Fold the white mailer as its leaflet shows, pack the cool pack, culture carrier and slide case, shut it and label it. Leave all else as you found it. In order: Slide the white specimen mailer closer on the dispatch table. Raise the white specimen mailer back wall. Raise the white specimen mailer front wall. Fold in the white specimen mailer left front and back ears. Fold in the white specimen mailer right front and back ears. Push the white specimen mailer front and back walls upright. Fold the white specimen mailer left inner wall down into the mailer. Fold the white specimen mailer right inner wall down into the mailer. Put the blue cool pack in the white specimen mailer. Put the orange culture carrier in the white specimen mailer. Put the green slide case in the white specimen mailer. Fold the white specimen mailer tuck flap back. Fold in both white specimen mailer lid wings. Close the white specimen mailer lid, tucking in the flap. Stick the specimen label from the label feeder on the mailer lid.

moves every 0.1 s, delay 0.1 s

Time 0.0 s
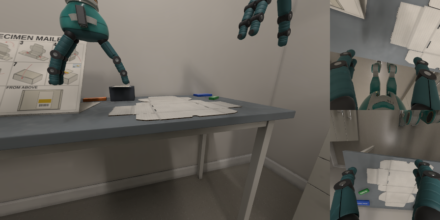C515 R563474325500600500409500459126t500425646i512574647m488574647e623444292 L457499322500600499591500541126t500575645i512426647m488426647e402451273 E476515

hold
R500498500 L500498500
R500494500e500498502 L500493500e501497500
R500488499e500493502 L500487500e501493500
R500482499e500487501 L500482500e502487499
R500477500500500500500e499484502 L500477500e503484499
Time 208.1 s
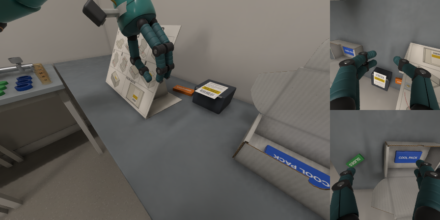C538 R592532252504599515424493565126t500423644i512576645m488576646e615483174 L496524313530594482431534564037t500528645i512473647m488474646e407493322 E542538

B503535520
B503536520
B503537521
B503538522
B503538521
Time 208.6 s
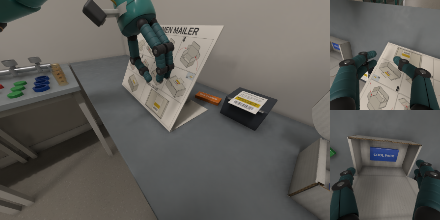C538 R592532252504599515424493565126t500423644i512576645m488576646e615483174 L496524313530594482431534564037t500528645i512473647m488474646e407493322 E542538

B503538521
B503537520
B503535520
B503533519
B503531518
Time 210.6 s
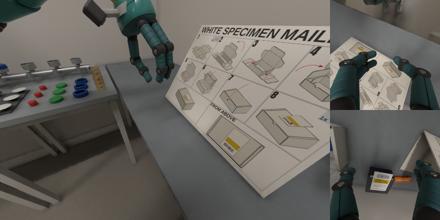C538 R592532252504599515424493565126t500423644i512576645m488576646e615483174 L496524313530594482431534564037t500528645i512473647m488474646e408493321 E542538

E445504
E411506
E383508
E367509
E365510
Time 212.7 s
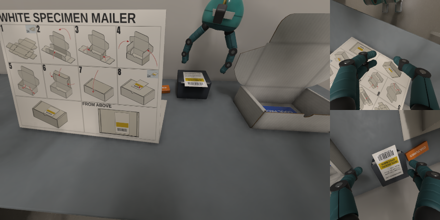C542 R533531342488599504412487545102t500440646i512559647m488559647e602483297 L429522271532594515408534479037t500528645i512473647m488474646e372491202 E486542

R479502529493535504500t500505500i500488500m500489500
R470503524494536504500t500506500i500489500m500489500
R461506519494536504500t500507500i500495500m500495500
R453510513493534504500t500508500i500496500m500496500
R450515509494530504500i500499500m500500499
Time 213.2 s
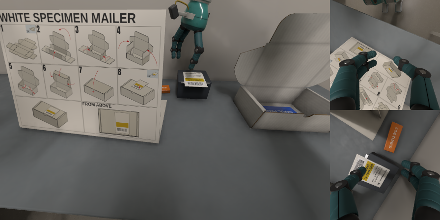C542 R519533354483598501455491589080t500448646i512545647m488545647e583486303 L429522271532594515408534479037t500528645i512473647m488474646e372491202 E486542

R458523505496522502500t500505500i500492499m500492499
R471531501498513501500t500500499i500499500m500499500
R486537500500506501500t500499500i500499500m500499500
R496536500t500502500i500503501m500502501
R500522500i500502500m500501500
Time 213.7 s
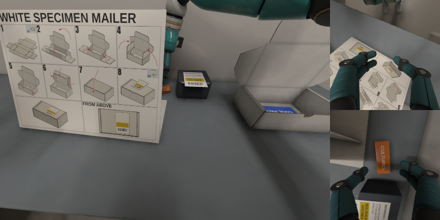C542 R500549356480598501489497599072t500453645i512541646m488542646e565492304 L429522271532594515408534479037t500528645i512473647m488474646e373491202 E486542

R500507500
hold
hold
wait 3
R501500500
hold
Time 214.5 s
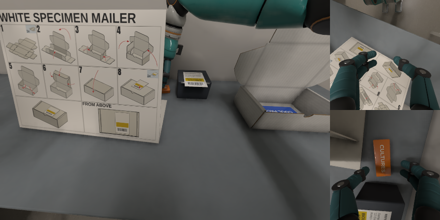C542 R500553356479598501489496599070t500456646i512543646m488542646e565495302 L429522271532594515408534479037t500528645i512473647m488474646e373491202 E486542

hold
hold
R499508498498500498500t500503500i500498500m500498500
R498516496497499497500t500510499i500492500m500492500
R498518497498499498500t500504500i500497500m500497500
R499516498499500499500t500512498i500490499m500490499
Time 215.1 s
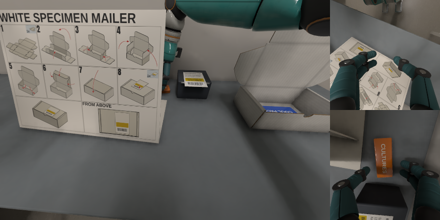C542 R500556356482598499488499599065t500459645i512541646m488540646e562496302 L429522271532594515408534479037t500528645i512473647m488474646e373491202 E486542

R500515499t500497500i500501500m500502500
R500513500
R499508500
hold
Rm500505501
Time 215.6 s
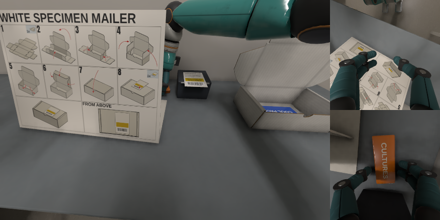C542 R500563355482598499488499599060t500460645i512538646m488536646e560498301 L429522271532594515408534479037t500528645i512473647m488474646e373491203 E486542

Ri500501500m500506501
Rt500504500i500496500m500498501
R501501499t500512500i500488500m500489501
R501499499i500488500
R500499499t500511500i500489500
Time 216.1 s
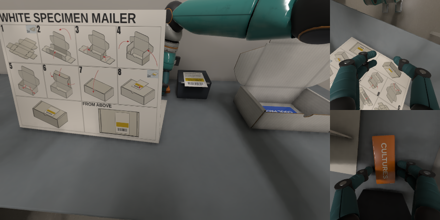C542 R500563355483598499489499599050t500466645i512533647m488533646e560498301 L429522271532594515408534479037t500528645i512473647m488474646e373491202 E486542

Rt500503500i500497500m500498500
Rt500508498i500495499m500495499
R500500500t500512497i500491498m500491498
Rt500512496i500491497
Rt500513496i500489497m500489497
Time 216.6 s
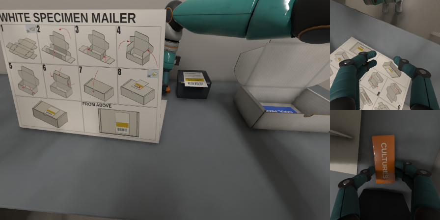C542 R500562355482598498488500599041t500471645i512529647m488528646e560498301 L429522271532594515408534479037t500528645i512473647m488474646e373491202 E486542

hold
Rt500513497
hold
hold
R499486500e503491504
R498470500e505485507
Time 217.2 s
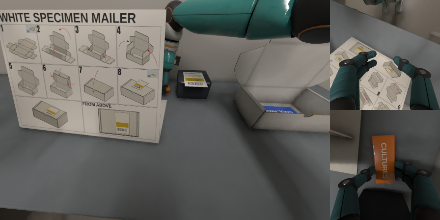C542 R500562355482598498488500599040t500471645i512528646m488528646e560498301 L429522271532594515408534479037t500528645i512473647m488474646e373491202 E486542

R499455500e507481508
R500448499e507479509
R502442500
R508447498500499499500
R528463496
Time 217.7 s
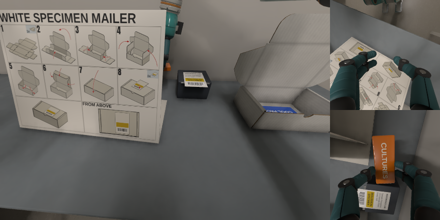C542 R500535355482598498488499599040t500471645i512528646m488528646e564487305 L429522271532594515408534479037t500528645i512473647m488474646e373491202 E486542

R547482493
R557497488499499500500
R556503482499497500500
R545507468499496500500
R531508455500496500500
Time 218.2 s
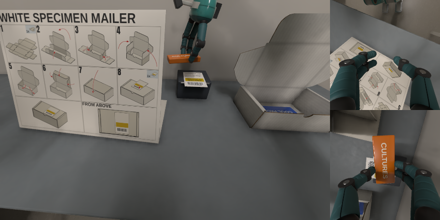C542 R526529348483599498485500599040t500471645i512528646m488528646e587486302 L429522271532594515408534479037t500528645i512473647m488474646e372491202 E486542

R519506447500495500500e540506478
R511504443499495500500
R504502441499496500500
R500502444499496500500
R498501466
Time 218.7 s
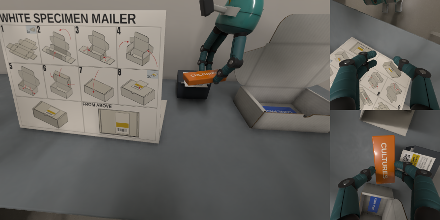C542 R533531318483598497477499597040t500471645i512528646m488528646e608491291 L429523271532594515408534479037t500528645i512473647m488474646e373491202 E486542

R498500489
R499500500
hold
R500500500499500500500
R500500500
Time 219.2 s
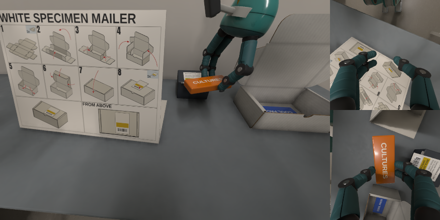C542 R533531312483598496476500597040t500471645i512528646m488528646e610491289 L429523271532594515408534479037t500528645i512473647m488474646e373491202 E486542

B500499499
B499496498
B498492496
B496488493
B495484491
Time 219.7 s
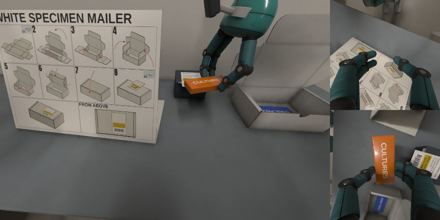C542 R533531312483598495476500597040t500471645i512528646m488528646e610491289 L429523271532594515409534479037t500528645i512473647m488474646e372491202 E486542

B495481489
B494478487
B492475485
B491471484
B491469482
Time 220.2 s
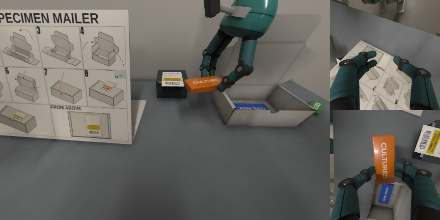C542 R533531312483598495476500597040t500471645i512528646m488528646e608491289 L429523271532594515409534479037t500528645i512473647m488474646e371491201 E486542

B490467481
B490465480
B489464479
B489463478
B489463478
